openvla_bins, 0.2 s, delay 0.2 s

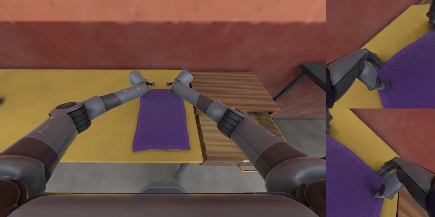R 100 -127 869, 2 61 79, -2 -79 61, 50, tips 17 13 124, 27 80 125, 6 80 125, -16 80 121. L -127 -124 862, 1 60 80, 2 80 -60, 50, tips 17 -13 124, 27 -80 125, 6 -80 125, -16 -80 121. Base. Head 0 53. Camera 823, 0 -61 -80

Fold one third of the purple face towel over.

128 128 129 128 128 128 132 128 128 128 128 128 128 128 129 128 128 128 128 128 129 130 128 128 128 131 128 128 128 128 128 128 128 128 128 128 128 128 128 128 128 128 128
